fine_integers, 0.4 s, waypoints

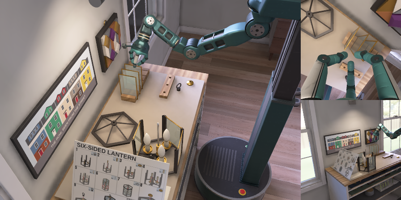R 656 76 1102, 28 5 -96, 7 -100 -3, 20, tips 0 -18 152, 16 10 153, -16 9 152. Base. Camera 174 1265 2116, 23 -66 -71, -95 -30 -3
65602,7625,110153,-30674,-1063,-4449,2034,0,-1807,15239,1646,950,15262,-1588,917,15221,0,0,0

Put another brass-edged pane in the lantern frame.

70142,525,108105,-30937,2,-5218,2072,0,-1804,15243,1649,921,15265,-1619,930,15234,-2,-1,2
